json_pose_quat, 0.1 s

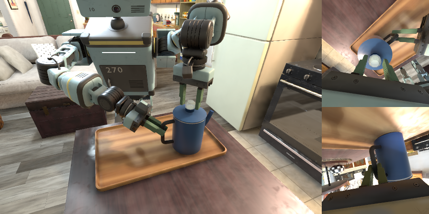R 599 226 998, 32 86 -41, -94 35 0, 13. L 568 316 1086, 0 0 -100, -55 -83 0, 44. Base. Camera 1040 225 1358, -85 -1 -52, -1 100 0
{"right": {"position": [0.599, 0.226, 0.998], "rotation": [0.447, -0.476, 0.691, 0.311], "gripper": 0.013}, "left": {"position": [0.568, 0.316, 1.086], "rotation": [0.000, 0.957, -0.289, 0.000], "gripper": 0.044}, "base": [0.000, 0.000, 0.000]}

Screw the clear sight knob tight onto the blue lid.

{"right": {"position": [0.600, 0.226, 0.997], "rotation": [0.448, -0.479, 0.690, 0.308], "gripper": 0.000}, "left": {"rotation": [0.000, 0.957, -0.290, 0.000], "gripper": 0.041}}
